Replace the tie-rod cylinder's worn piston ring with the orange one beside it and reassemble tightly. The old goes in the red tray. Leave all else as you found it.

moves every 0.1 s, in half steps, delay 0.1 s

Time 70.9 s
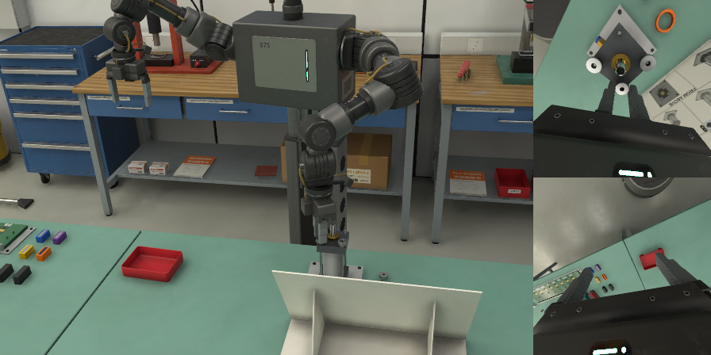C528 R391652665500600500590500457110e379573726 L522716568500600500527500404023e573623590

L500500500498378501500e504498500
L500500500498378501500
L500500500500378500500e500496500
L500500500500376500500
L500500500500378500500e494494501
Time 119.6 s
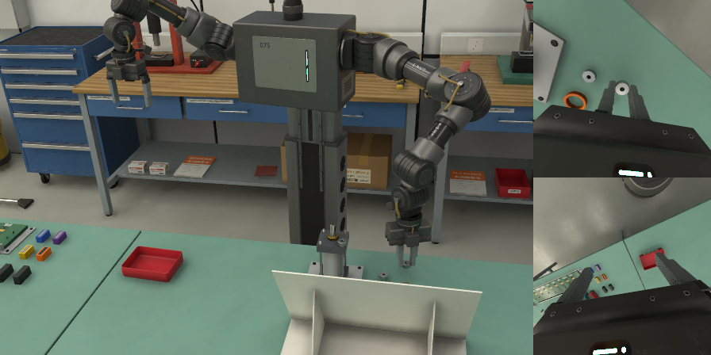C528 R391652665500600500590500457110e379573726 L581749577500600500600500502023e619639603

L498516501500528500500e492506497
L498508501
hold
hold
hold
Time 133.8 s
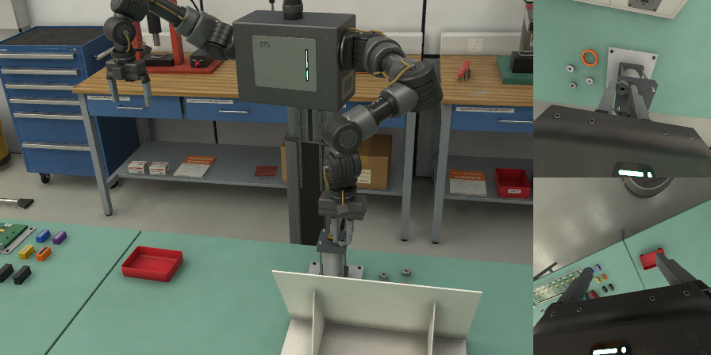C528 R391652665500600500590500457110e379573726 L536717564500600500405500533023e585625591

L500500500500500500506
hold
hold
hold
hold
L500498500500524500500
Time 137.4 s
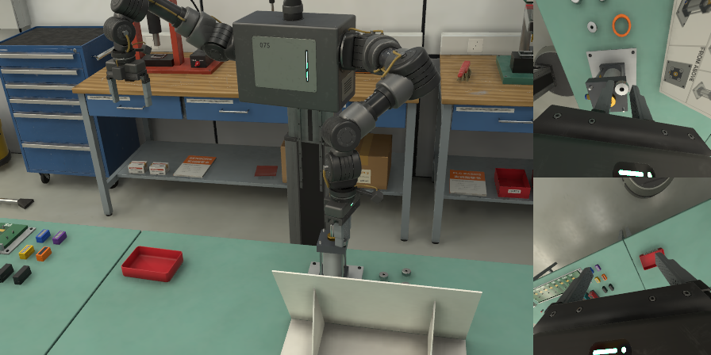C528 R391652665500600500590500457110e379573726 L536717564500600500449500414029e582617592

L500500500500500500500
hold
hold
L500500500500476500500
L498500501500432500500
L498500501500396500500
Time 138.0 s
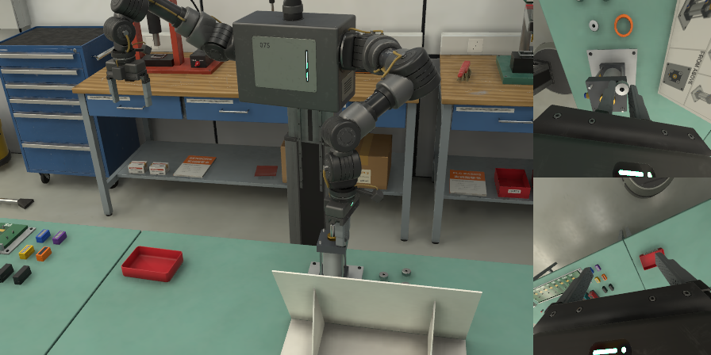C528 R391652665500600500590500457110e379573726 L536717564500600500457500410023e582617592

L498500501500380500500
L500500500500378500500
L500500500500378500500
L500500500500378500500
L499500498500376500500
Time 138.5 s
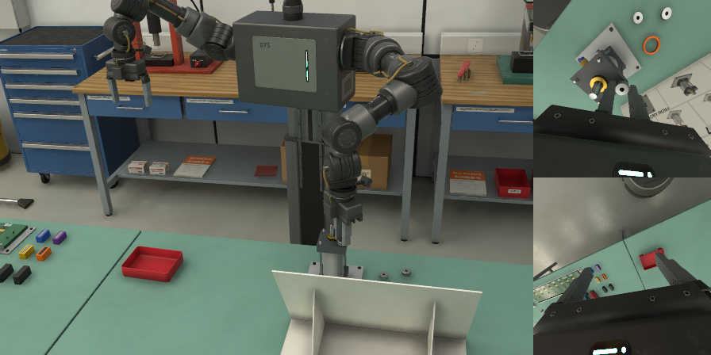C528 R391652665500600500590500457110e379573726 L536717564500600500552500415023e584622591

L499500498500376500500e502502499
L499500498498376501500
L499500498498378501500e498490501
L499500498500380500500
L499500498500378500500e500502500
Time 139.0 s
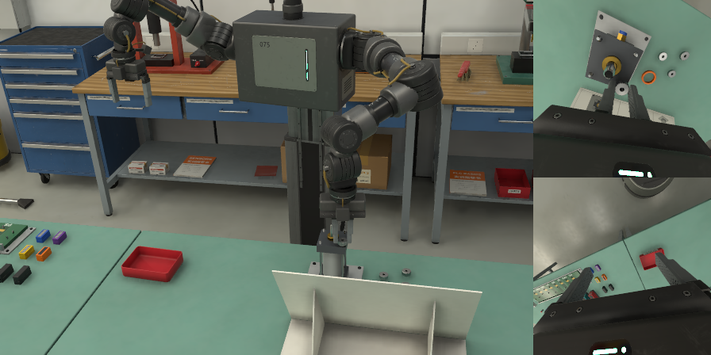C528 R391652665500600500590500457110e379573726 L536717564500600500600500501023e585625591

L499500498500378500500e500500500
L501500497499376498500
L501500497499378498500e496496500
L502500499500378500500e498498501
L502500499500378500500e500492500
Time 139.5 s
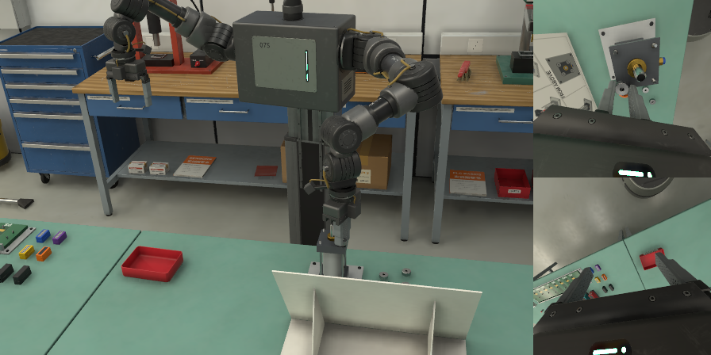C528 R391652665500600500590500457110e379573726 L536717564500600500551500586023e585625591

L502500499500378500500e500496500
L502500499500378500500
L502500499500376500500e498498501
L502500499500376500500
L502500499500378500500e498492501
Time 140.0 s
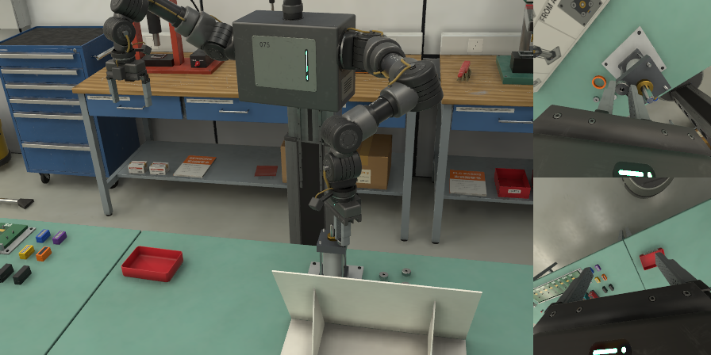C528 R391652665500600500590500457110e379573726 L536717564500600500453500588023e585625591

L502500499500378500500
L501500502500402500500
L501500502500446500500
hold
hold
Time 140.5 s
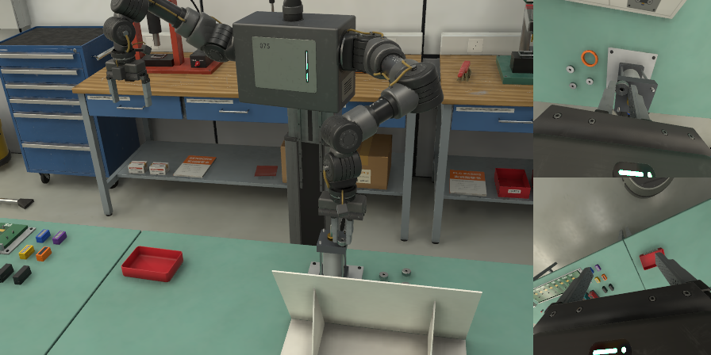C528 R391652665500600500590500457110e380573726 L536717564500600500406500534023e586625591

hold
L501500502500500500510
L501500502500500500506
hold
hold
hold
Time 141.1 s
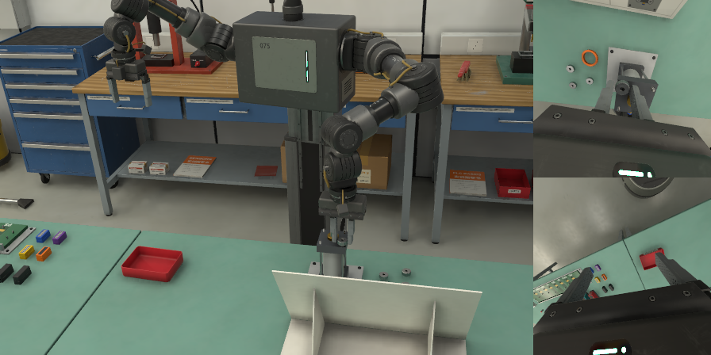C528 R391652665500600500590500457110e380573726 L536717564500600500406500533029e586626591

hold
L499500498500524500500e496490500
L500498500500568500500
L500498500500604500500
L501500502500620500500e489480500
L500500500500624500500
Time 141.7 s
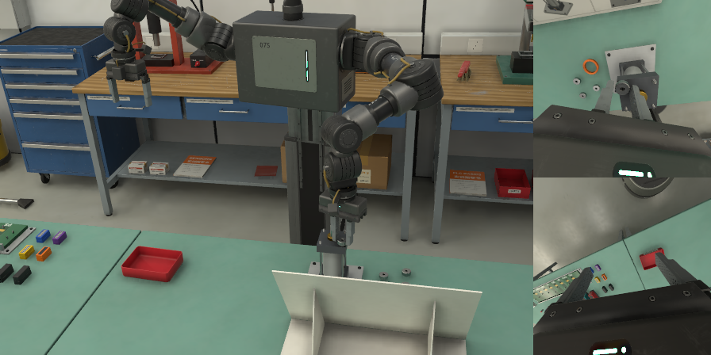C528 R391652665500600500590500457110e379573726 L536717564500600500424500565029e585623591

L500500500500622500500
L500500500500622500500e487478501
L500498500500622500500
L500498500500624500500
L500500500500622500500e494492501
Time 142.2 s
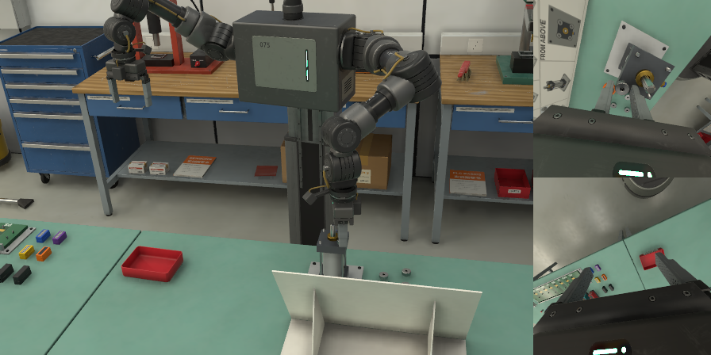C528 R391652665500600500590500457110e379573726 L536717564500600500516500599029e582618592

L500500500500622500500e500502500
L500500500500622500500
L500500500500624500500e500500500
L500500500500624500500e502504499
L500500500500622500500
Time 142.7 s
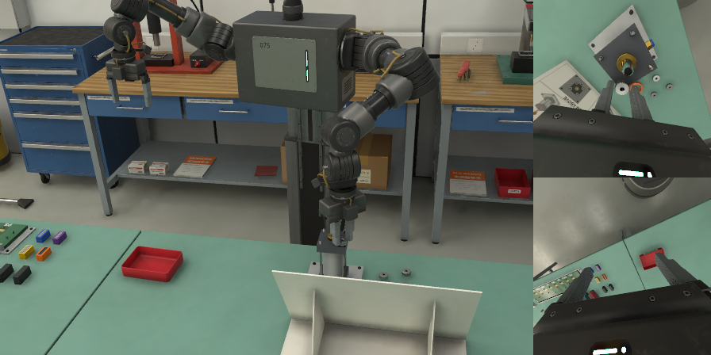C528 R391652665500600500590500457110e379573726 L536717564500600500593500537029e581617592

L502500499500622500500e500500500
L500500500500622500500e504502500
L500500500500622500500
L500498500500624500500e498494501
L501498502500622500500e504502500
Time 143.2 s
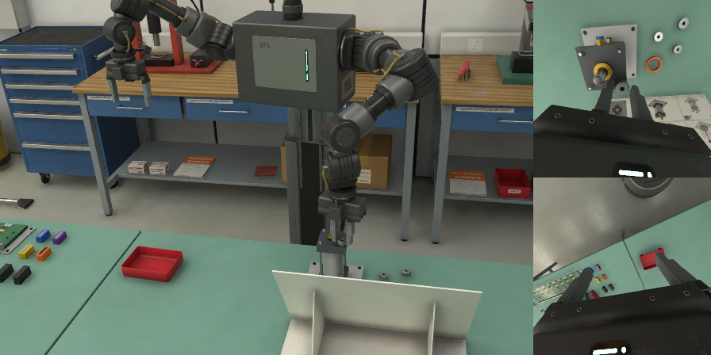C528 R391652665500600500590500457110e379573726 L536717564500600500580500440029e582617592

L501500502501622502500
L500500500501622502500e504502500
L499500498500622500500
L500500500500622500500e502506499
L500500500500622500500
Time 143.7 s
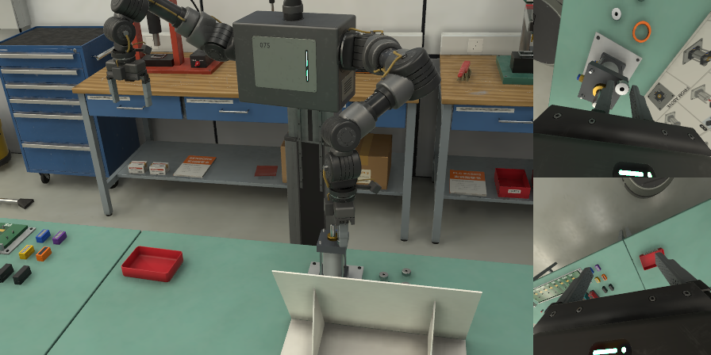C528 R391652665500600500590500457110e379573726 L536717564500600500490500400029e582617592

L501500502500622500500
L500500500500598500500
L500500500500556500500
L500500500
hold
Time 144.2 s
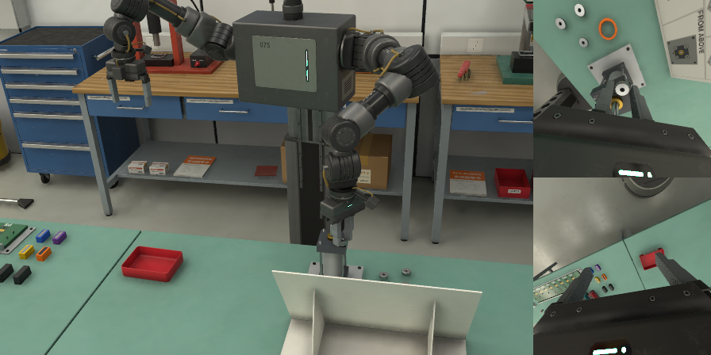C528 R391652665500600500590500457110e379573726 L536717564500600500419500441029e581615592

L500500500500498500471
hold
hold
hold
L500500500500476500500
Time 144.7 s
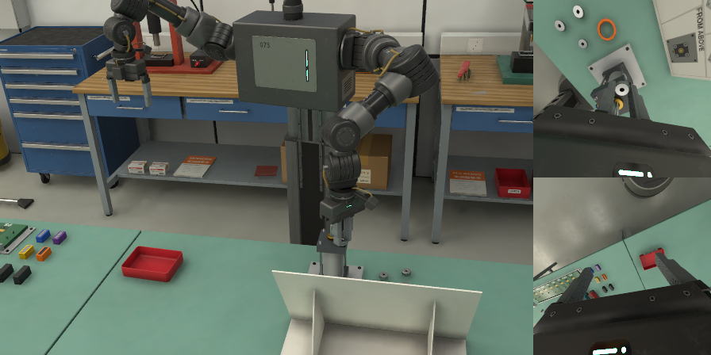C528 R391652665500600500590500457110e379573726 L536717564500600500419500442023e581615592

L500500500500432500500
L500500500500396500500
L500500500500380500500
L500500500500378500500
L500500500500378500500
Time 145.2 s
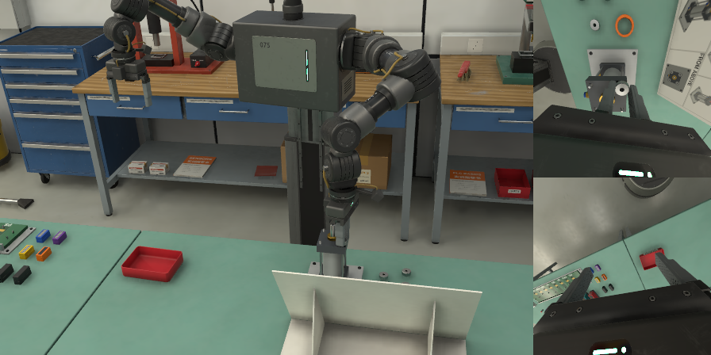C528 R391652665500600500590500457110e379573726 L536717564500600500464500407023e583619592

L500498500500378500500
L500498500500378500500e506516499
L500498500500376500500
L499500498500378500500
L499500498500378500500e500502500
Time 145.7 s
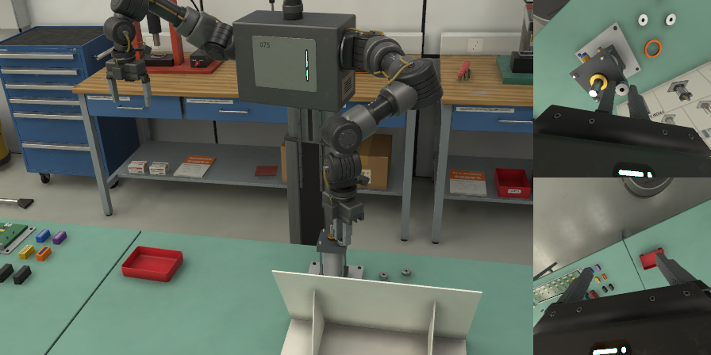C528 R391652665500600500590500457110e379573726 L536717564500600500561500421023e585624591

L499500498500378500500
L499500498500376500500e500492500
L499498498500376500500
L499500498500376500500e500496500
L499500498500378500500e500496500
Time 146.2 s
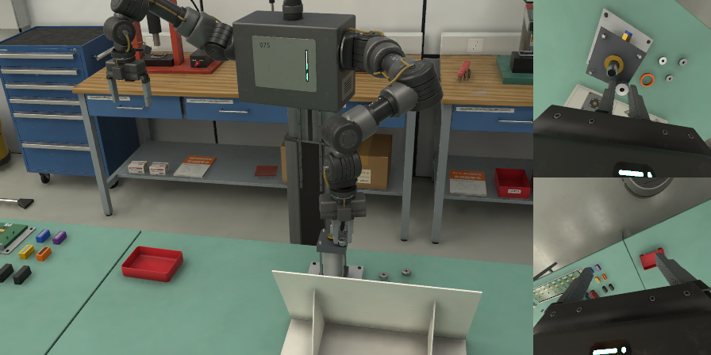C528 R391652665500600500590500457110e379573726 L536717564500600500599500511023e585625591

L501500497499378498500
L502500499499378498500e502498499
L502498499500378500500e498496501
L502498499500378500500e498496501
L502498499500378500500e498500501
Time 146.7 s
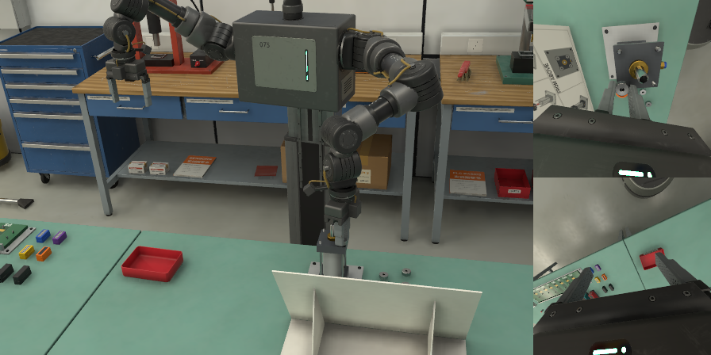C528 R391652665500600500590500457110e379573726 L536717564500600500543500591023e585624591

L502500499500378500500
L502500499500378500500e500494500
L502500499500378500500
L500500500500378500500e496490500
L500498500500376500500
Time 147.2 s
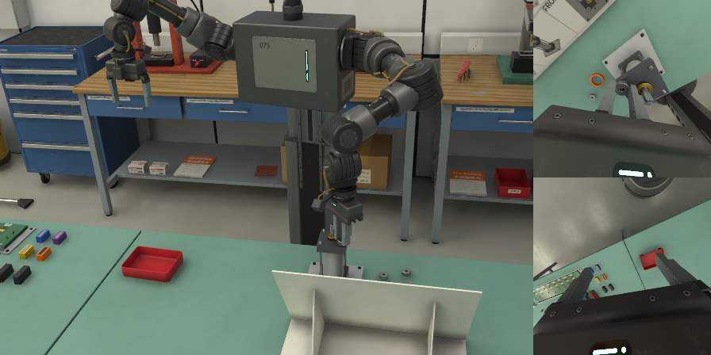C528 R391652665500600500590500457110e379573726 L536717564500600500445500583023e585624591

L500500500500402500500
L501500502500446500500
hold
hold
hold
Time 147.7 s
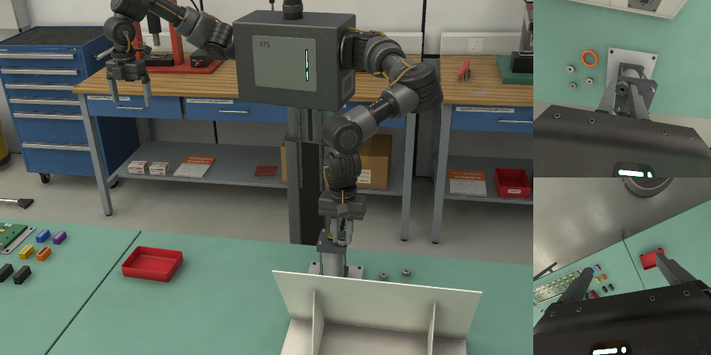C528 R391652665500600500590500457110e379573726 L536717564500600500406500533023e585626591

L501500502500500500510
L501500502500500500506
hold
L500498500
L500498500500524500500e494488501
L499500498500568500500
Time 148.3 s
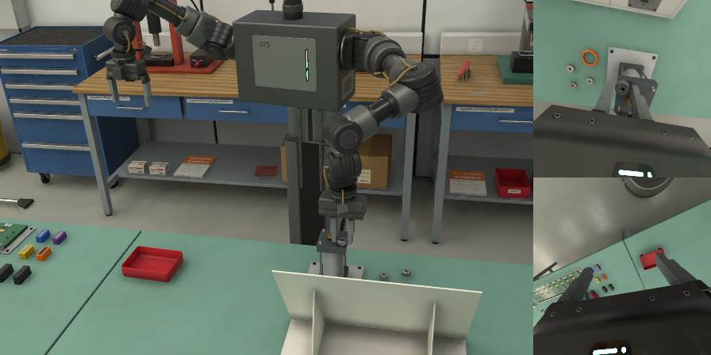C528 R391652665500600500590500457110e379573726 L536717564500600500406500533029e586626591

L500500500500606500500
L500500500500622500500
L500498500500622500500e489478500
L500500500500622500500
L500500500500622500500e487474501
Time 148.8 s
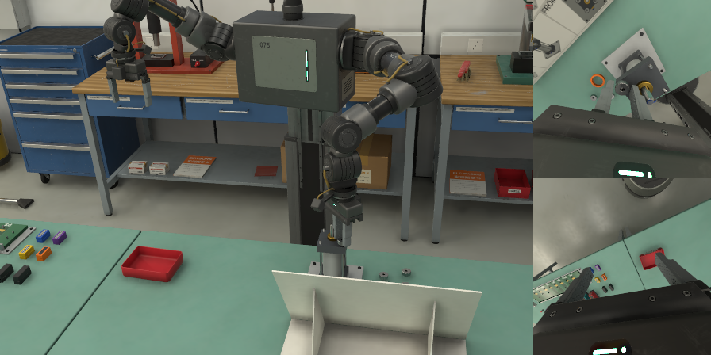C528 R391652665500600500590500457110e379573726 L536717564500600500466500594029e584622591

L501500502500622500500
L500498500500622500500
L500498500500624500500e494492501
L500500500500622500500e500502500
L500500500500622500500
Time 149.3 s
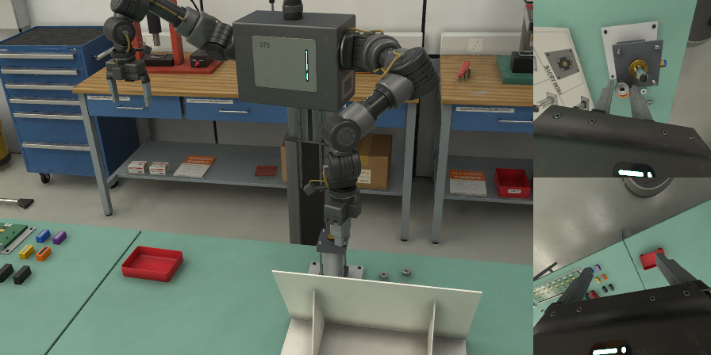C528 R391652665500600500590500457110e379573726 L536717564500600500563500578029e582617592

L502500499500620500500e500500500
L500500500498622501500e500500500
L500500500498622501500e506506499
L501500502500624500500
L500500500500622500500e500500500
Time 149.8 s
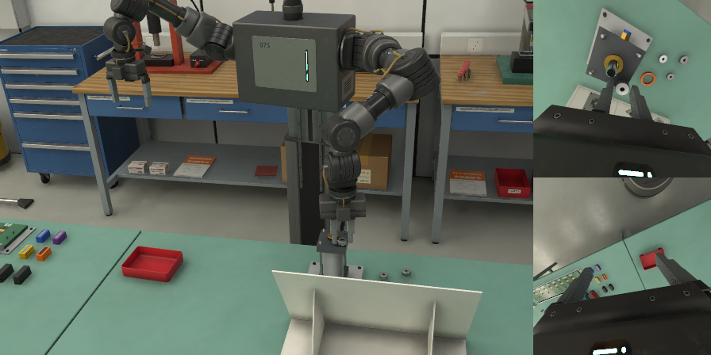C528 R391652665500600500590500457110e379573726 L536717564500600500599500487029e582617592

L500500500500622500500e500502500
L500500500500622500500
L500500500500624500500e500500500
L500500500500622500500
L500500500500622500500e506508499
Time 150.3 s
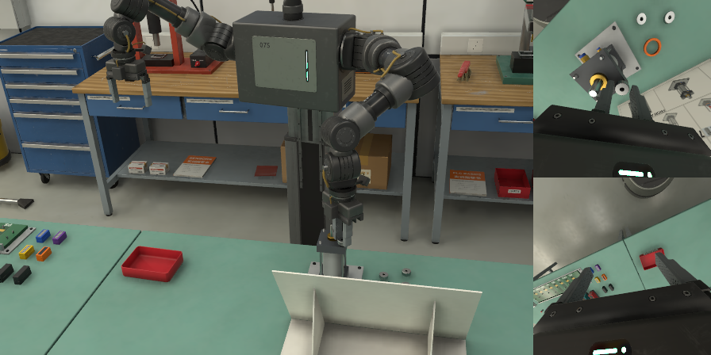C528 R391652665500600500590500457110e379573726 L536717564500600500541500409029e582617592

L500498500500624500500
L500500500500624500500e506508499
L500500500500624500500
L501502502500622500500
L500500500500596500500
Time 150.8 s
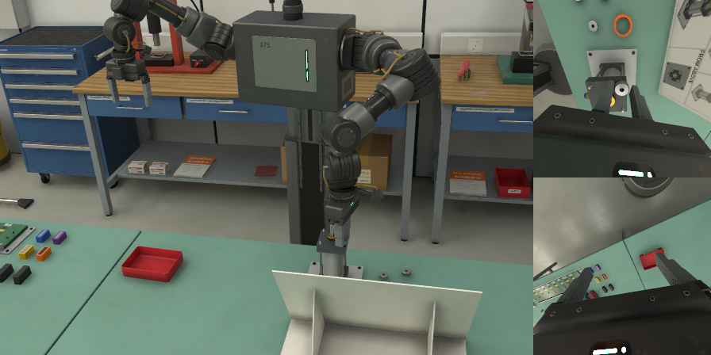C528 R391652665500600500590500457110e379573726 L536717564500600500443500418029e582617592

L500498500500554500500
hold
hold
L500500500500500500471
hold
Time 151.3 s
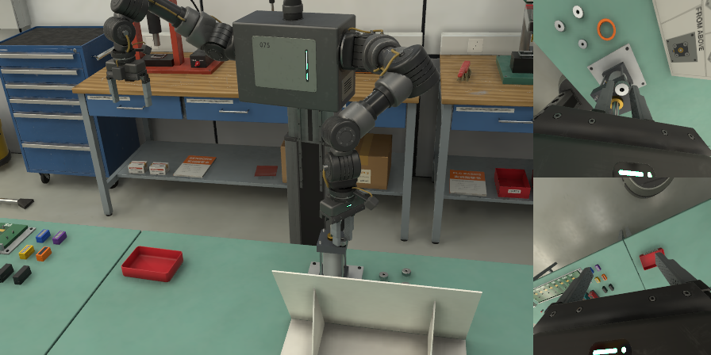C528 R391652665500600500590500457110e379573726 L536717564500600500419500442029e581615592

hold
hold
L500500500500474500500
L500500500500432500500
L500500500500396500500
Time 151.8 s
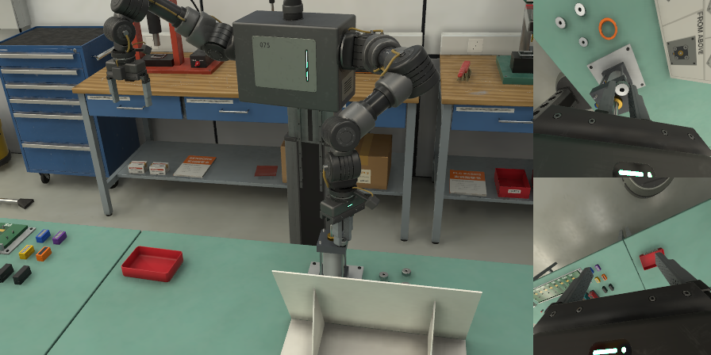C528 R391652665500600500590500457110e379573726 L536717564500600500425500434023e581616592

L500500500500380500500
L500500500500376500500
L500500500500378500500
L500500500500378500500e506514499
L500500500500378500500
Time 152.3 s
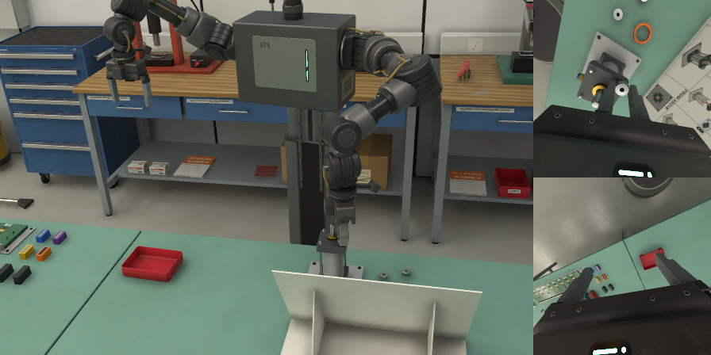C528 R391652665500600500590500457110e379573726 L536717564500600500514500401023e584621591

L500500500500378500500
L500500500500378500500
L499500498500376500500e502506499
L499500498500376500500
L499500498498376501500e498496501
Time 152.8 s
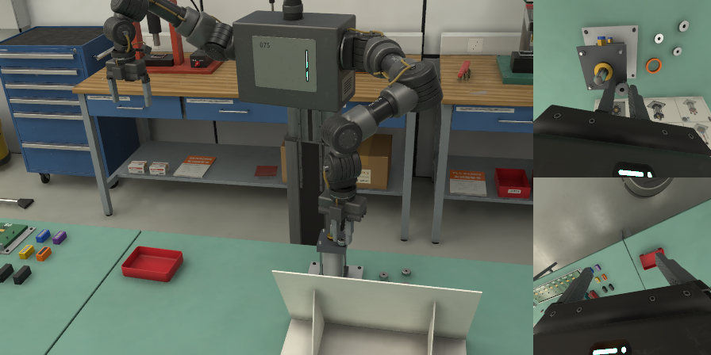C528 R391652665500600500590500457110e379573726 L536717564500600500592500461023e585625591

L499500498498378501500e498494501
L499500498500378500500
L499500498500378500500e500496500
L502500499500378500500
L502500499499378498500e500492500
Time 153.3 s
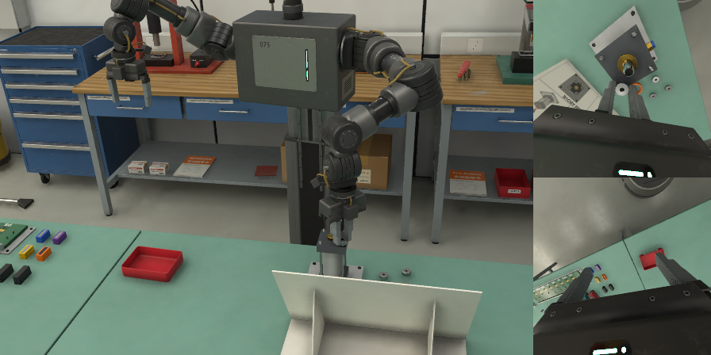C528 R391652665500600500590500457110e379573726 L536717564500600500582500558023e585625591

L502500499500376500500
L502500499500378500500e500498500
L502500499500378500500e500498500
L502500499500378500500
L502500499499376498500e496494500
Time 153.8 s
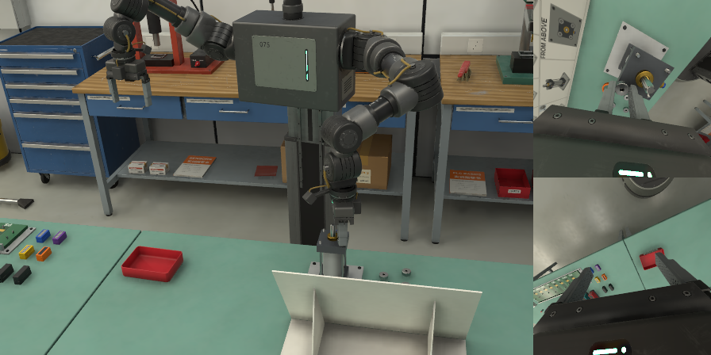C528 R391652665500600500590500457110e379573726 L536717564500600500493500600023e585624591

L502498499500378500500
L500496500500378500500e494488501
L501496502500378500500
L500496500500402500500
L500498500500446500500
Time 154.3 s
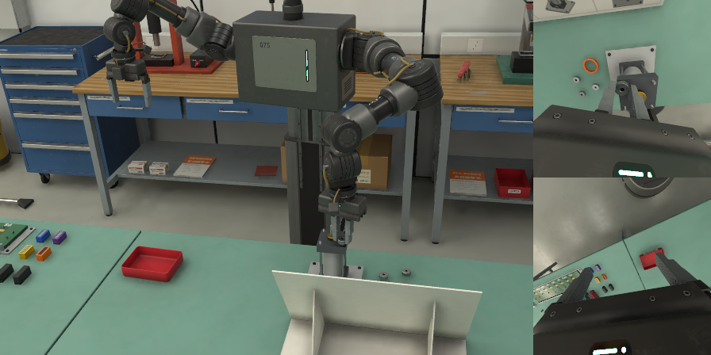C528 R391652665500600500590500457110e379573726 L536716564500600500411500546023e585624591

hold
L501500502500498500500
hold
hold
L500484500500504500500e498484501
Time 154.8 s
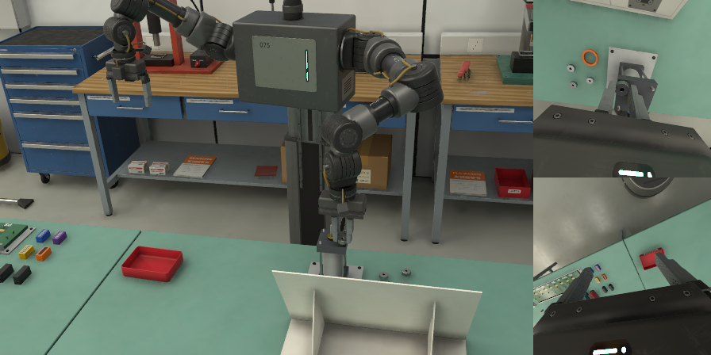C528 R391652665500600500590500457110e379573726 L536716564500600500405500533023e586625591

L502470499500516500500e499466503
L511464495500548500500e500450504
L525474494500580500500e511460506
L546498485500600500500e527482506
L563526480500606500500
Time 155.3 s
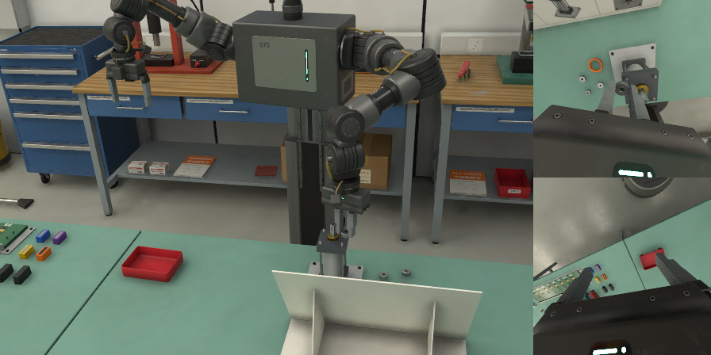C528 R390652665500600500590500457110e379573726 L539710563500600500424500565023e586618592

L574544475500606500500
L574550475500606500500
L574552475500608500500e533528506
L573554478500608500500e533534506
L571554478500608500500e533540506
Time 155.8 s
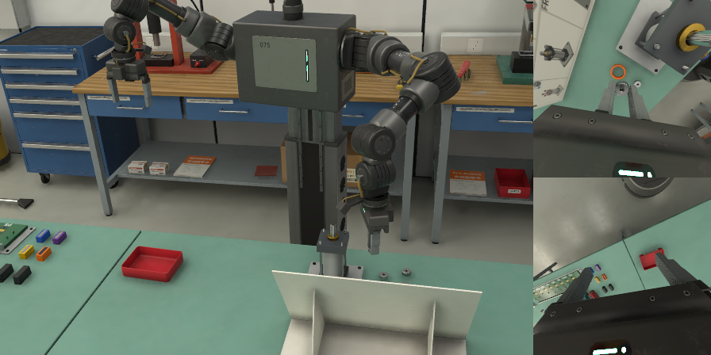C528 R391652665500600500590500457110e379573726 L556721557500600501503499600023e595621594

L570558477497608499500e529546507
L566564476498608501500e521544504
L561568480498608501500e518548507
L551570483500606500500e507554506
L544576486498608501500e498556501
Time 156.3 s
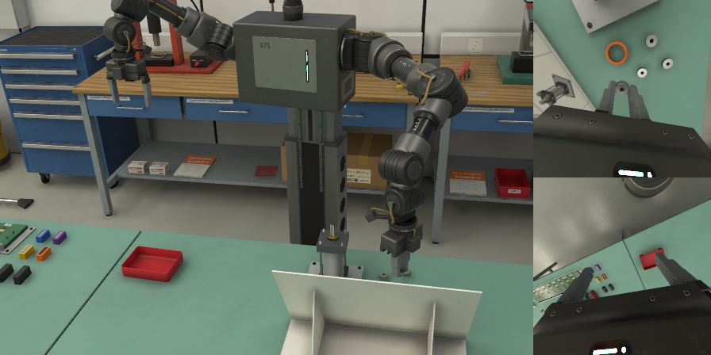C528 R391652665500600500590500457110e379573726 L572736552500600501580500560023e601631595

L530578489498608501500e489556500
L517572495498604501500e485552500
L506554498500582500500e484542503
L502532499500554500500
L500516500497528499500
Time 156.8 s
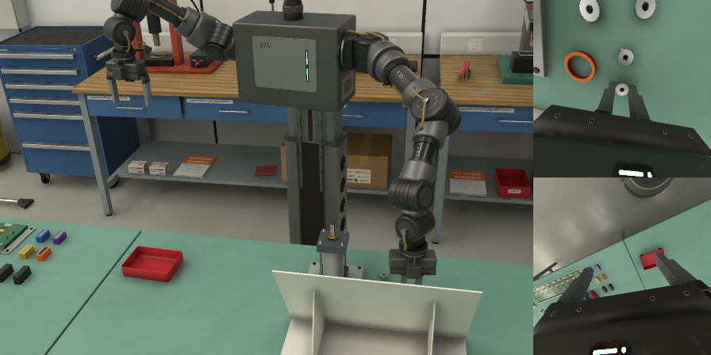C528 R391652665500600500590500457110e379573726 L578753550500600501599500485023e598644595

hold
L500502500500502500500
hold
hold
hold
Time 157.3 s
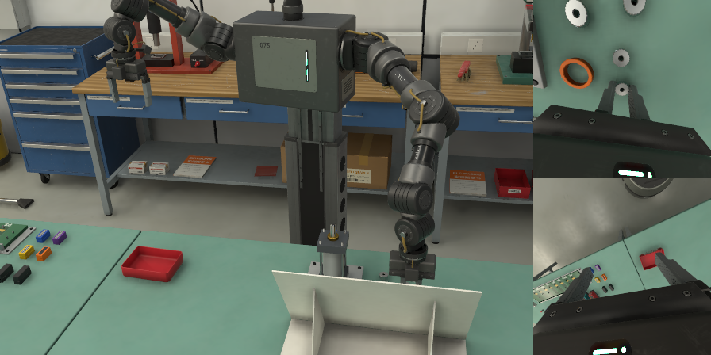C528 R391652665500600500590500457110e379573726 L578754550500600500597500477023e597646595

L500500500500500500510
L500500500500500500506
hold
hold
L498492501
L498476501
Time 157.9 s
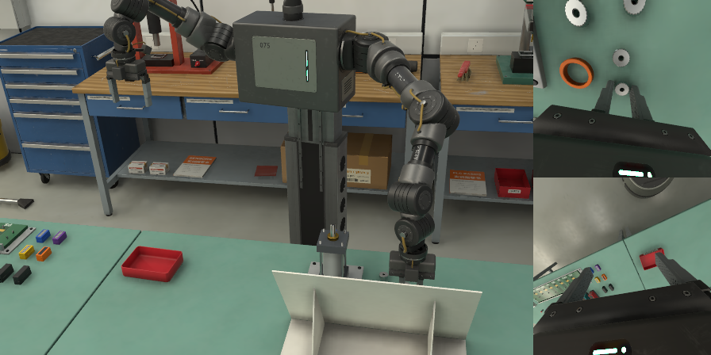C528 R391652665500600500590500457110e379573726 L578754550500600500597500477029e597646595

L498448501498500501540
L499420503500500500540
L492396506500500500540
L482386510500500500540
L468384516500500500540
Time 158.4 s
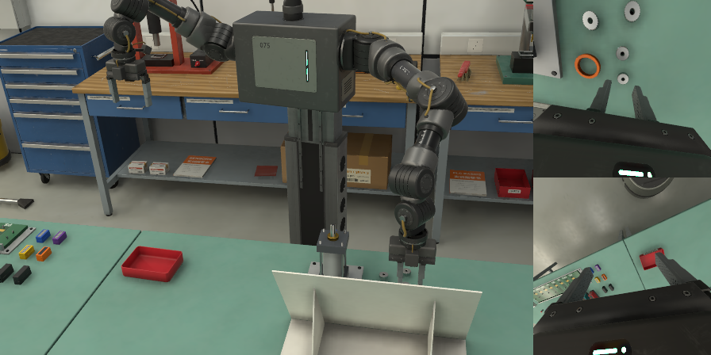C528 R391652665500600500590500457110e379573726 L577741551500600500597500476045e602636596

L455390521502500499533
L441400530
L426412536
L413424541e469452494
L404438545e457458490
